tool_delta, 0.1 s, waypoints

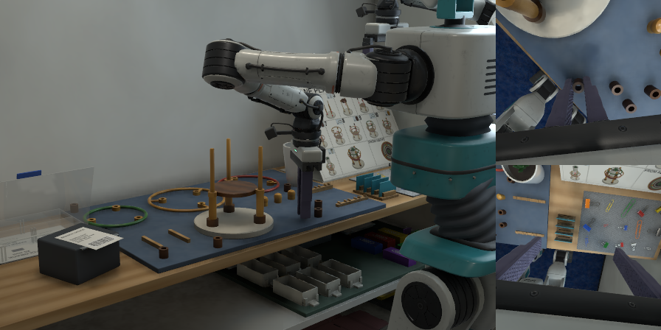R 378 248 1894, 0 100 0, 78 0 63, 128. L 138 516 1576, 0 100 0, -16 0 99, 18. Base. Camera 552, 0 25 97, 100 0 0

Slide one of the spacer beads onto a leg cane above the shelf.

R500500500 L500500491500499499482 B500500500
